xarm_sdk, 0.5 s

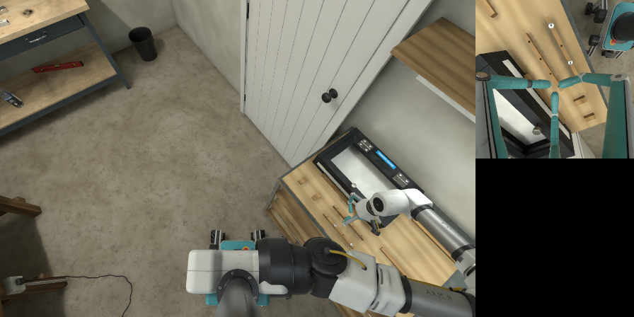R 214 -490 922, 3 0 -100, 43 90 1, 17, tips 0 -15 167, 13 8 167, -13 8 167. Base. Camera 33 -11 1952, 40 1 -92, 1 -100 -1
arm.set_servo_cartesian([213.8, -490.5, 921.5, 179.4, 1.4, 154.8])
arm.set_gripper_position(85)
arm.move_thumb(0.0, -14.9, 167.4)
arm.move_index(12.9, 7.7, 167.3)
arm.move_middle(-13.3, 7.8, 167.2)
base.move(0.0, 0.0, 0.0)

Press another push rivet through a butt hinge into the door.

arm.set_servo_cartesian([184.5, -451.2, 841.9, 179.1, 1.0, 154.8])
arm.set_gripper_position(86)
arm.move_thumb(0.0, -14.8, 167.5)
arm.move_index(13.0, 7.8, 167.2)
arm.move_middle(-12.8, 8.3, 167.2)
base.move(0.1, -0.2, 0.0)
